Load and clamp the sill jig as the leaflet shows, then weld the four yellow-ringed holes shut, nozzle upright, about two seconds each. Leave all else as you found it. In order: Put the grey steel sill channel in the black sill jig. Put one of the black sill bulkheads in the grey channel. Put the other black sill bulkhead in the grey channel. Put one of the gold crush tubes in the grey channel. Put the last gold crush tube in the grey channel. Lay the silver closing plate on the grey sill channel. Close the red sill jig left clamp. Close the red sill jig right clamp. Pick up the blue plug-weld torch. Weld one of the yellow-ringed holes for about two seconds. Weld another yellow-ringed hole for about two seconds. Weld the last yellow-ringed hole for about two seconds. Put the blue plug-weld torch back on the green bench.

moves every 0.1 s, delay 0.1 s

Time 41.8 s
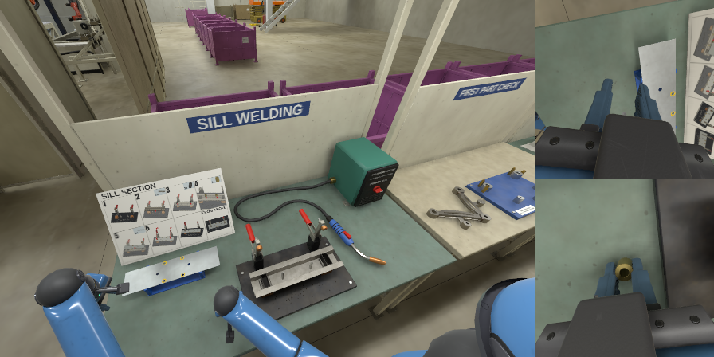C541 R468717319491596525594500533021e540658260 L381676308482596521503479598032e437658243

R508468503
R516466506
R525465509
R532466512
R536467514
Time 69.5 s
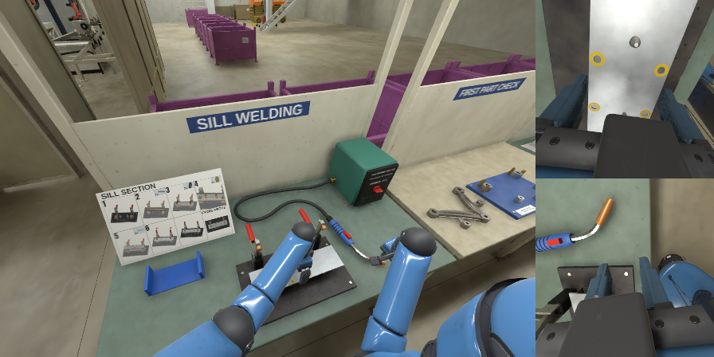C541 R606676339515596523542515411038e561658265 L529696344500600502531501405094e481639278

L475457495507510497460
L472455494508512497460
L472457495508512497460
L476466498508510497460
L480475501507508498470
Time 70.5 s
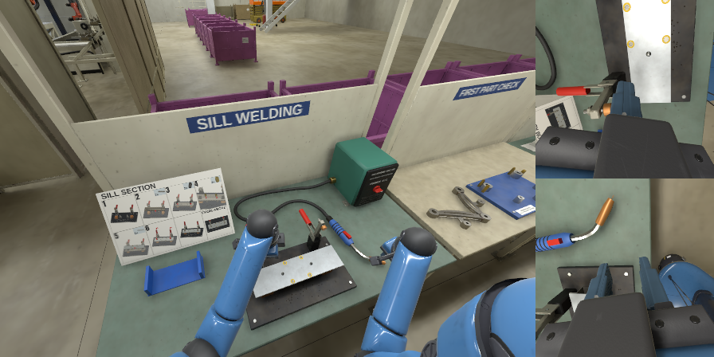C541 R606676339515596524542515411038e561658265 L502662345515595526498527404000e463650269

L457505528510512499500
L463516531511512500500
L470526533512512500500
L477533534512511500500
L482538532512510501500
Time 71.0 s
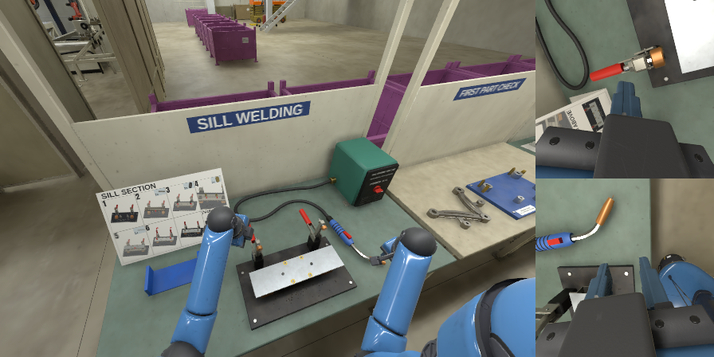C541 R606676339515596524542515411038e561658265 L480672364524588541475547415000e454652267

L484539532512510501500
L485539532511510500500
L489537530510508500500
L494535527508506501500
L502532523505503501500
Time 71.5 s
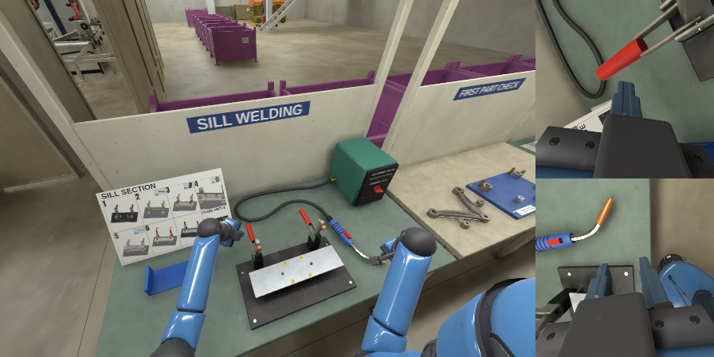C541 R606676339515596524542515411038e561658265 L473691379531580551462560430000e450651270

L509525520502502500500
L514505514499506498500
L513483508497511497500
L509471502495515497500
L509463498495517495500
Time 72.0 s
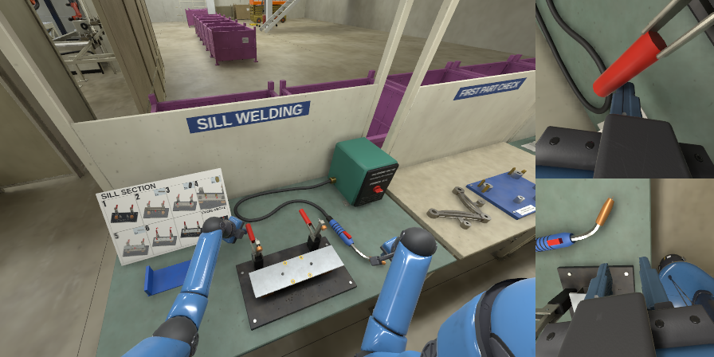C541 R606676339515596523542515411038e562658264 L477693386541580543452559436000e450645280

L511463494496517495500
L513466491496517495500
L515468487495518495500
L517470485495517496500
L520472484495515496500
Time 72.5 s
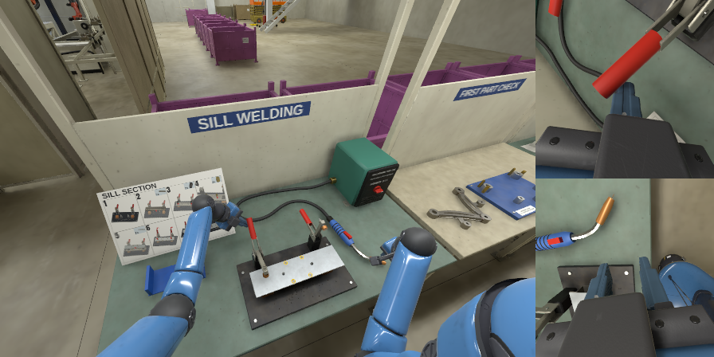C541 R606676339515596524542515411038e562658265 L481676380558579519437558449000e448638289

L522474483496513496500
L522478483497510497500
L517485484498506498500
L512490484
L509492484
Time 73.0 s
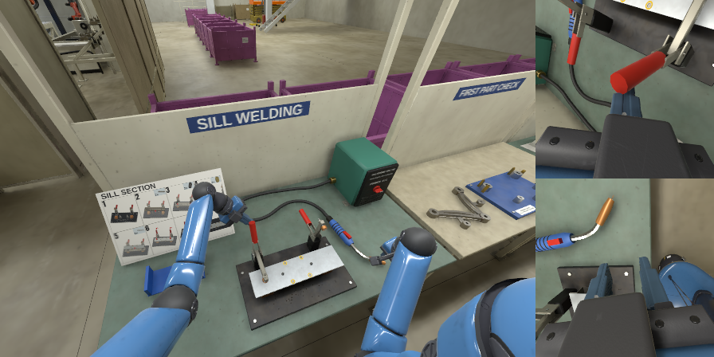C541 R606676339515596523542515411038e561658265 L488666372563578507432559456000e449638290

L509491481
L510489478
L511489477499502499500
R503496491501500501500 L511488477
hold
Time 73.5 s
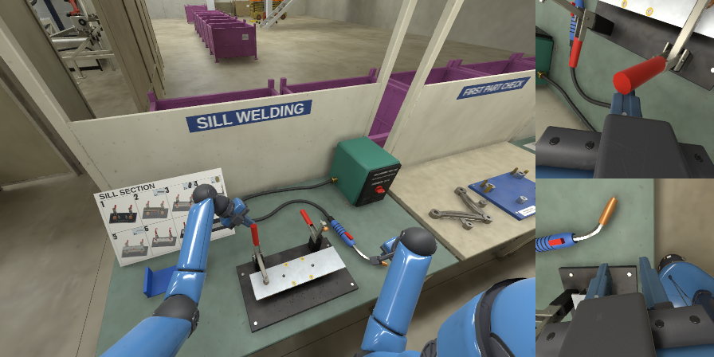C542 R606676338515596523542515411038e562658262 L491664366563577507432559456000e451641284

R502498493 L505494488
hold
hold
L500493498
L493489506
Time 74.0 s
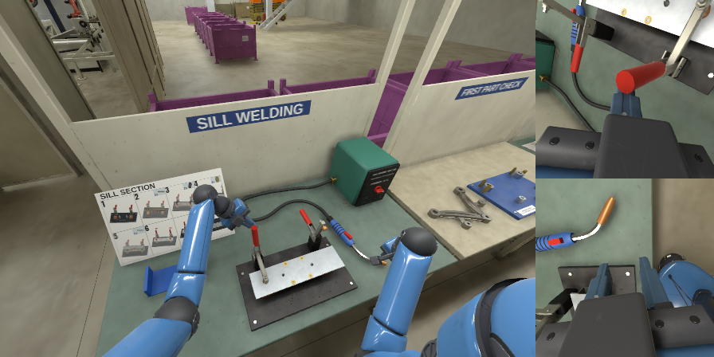C542 R606676338514596523542515411038e562658263 L491664366563577507432559456000e451640285

L480484505497497501500
L470484500495493502500
L466490497494489504500
L465497494493487505500
L467501489494485505500
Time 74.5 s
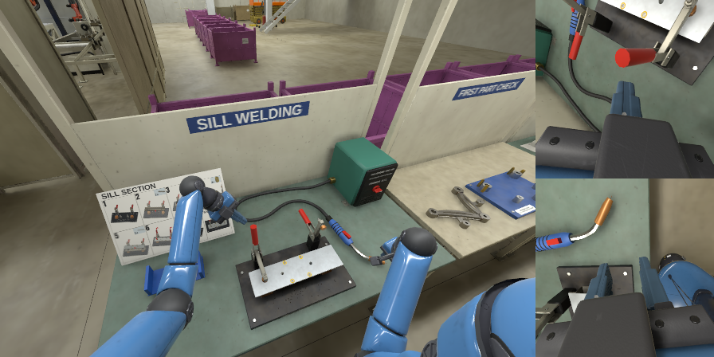C541 R606676339514596523542515411038e561658265 L477657368559580509436553444000e444639288

L470501486496484504500
L471502484498484504500
L471504484499485504500
L470505486498484504500
L469505487498484504500
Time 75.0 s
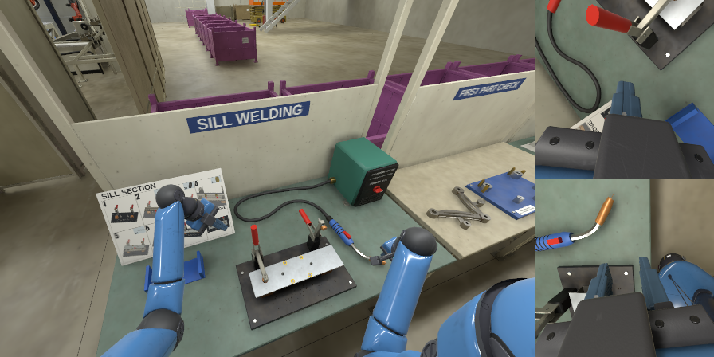C541 R606676339514596523542516411038e561658266 L459659361548585520453545424000e440646278

L470505486499484503500
L470505485499483503500
L470505484498483503500
L470504484497483503500
L470504484497482503500
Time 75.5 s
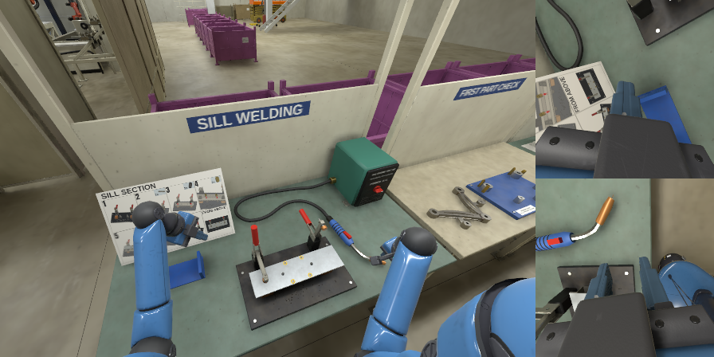C541 R606676339514596523542515411038e561658265 L443662352535588531478540411000e438652267

L469505485498482503500
L469506485498483503500
L470505483497482503500
L470505482497482502500
L471506482497482502500
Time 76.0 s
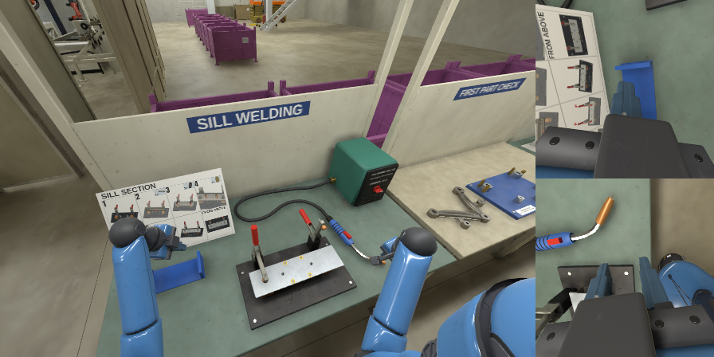C541 R606676339514596523542515411038e561658265 L426664343519591536508535407000e437655258

L472506482497482502500
L472506481497482502500
L472507480496482502500
L472507480496482501500
L472507480496482501500
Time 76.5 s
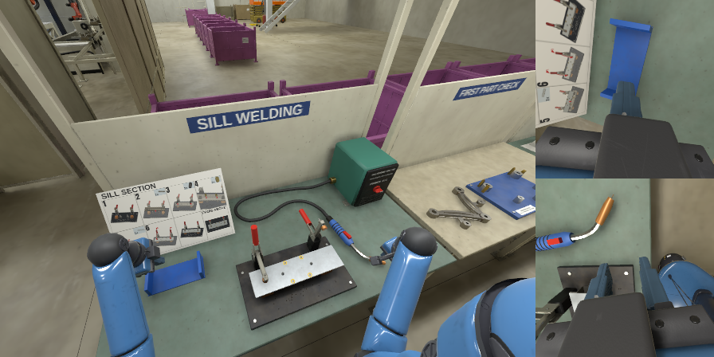C541 R606676339514596523542516411038e561658265 L410668333503594534539530413000e437657252

L472506479496482501500
L472506479497482501500
L472507479497482501500
L473507479497482501500
L473506480498483500500
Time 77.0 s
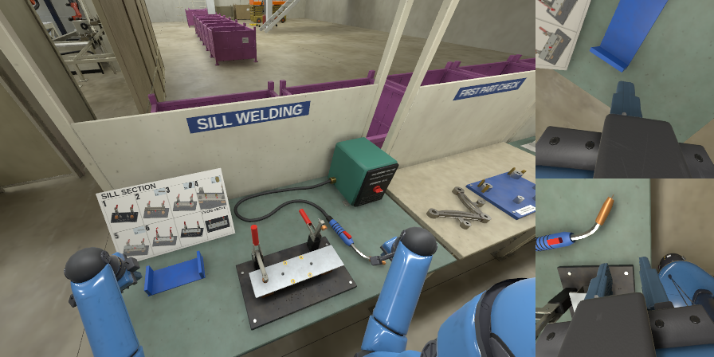C541 R606676339514596523542516411038e561658265 L394672321492596528566526430000e436657247

L473506480498483500500
L474506481498483500500
L479505484499486501500
L485503488500490502500
L492502493
